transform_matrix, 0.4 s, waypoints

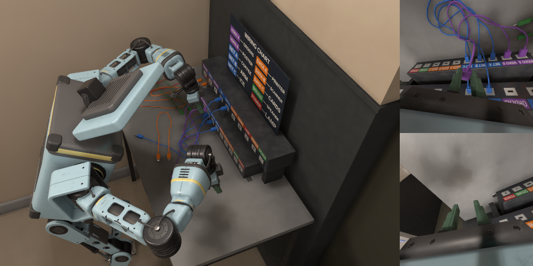R 515 -203 194, 35 1 -94, 1 100 1, 34. L 518 237 176, 35 -6 -94, 16 99 -1, 20. Base. Camera 320 -1017 1388, 10 67 -74, 99 -14 1
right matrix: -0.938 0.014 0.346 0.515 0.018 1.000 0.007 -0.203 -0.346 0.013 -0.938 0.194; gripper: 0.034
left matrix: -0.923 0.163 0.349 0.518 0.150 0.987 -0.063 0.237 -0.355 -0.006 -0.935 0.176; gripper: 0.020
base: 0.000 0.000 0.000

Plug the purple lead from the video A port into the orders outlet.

right matrix: -0.938 0.015 0.346 0.516 0.018 1.000 0.006 -0.203 -0.346 0.012 -0.938 0.193
left matrix: -0.924 -0.173 0.341 0.521 -0.163 0.985 0.056 0.337 -0.346 -0.004 -0.938 0.172; gripper: 0.000
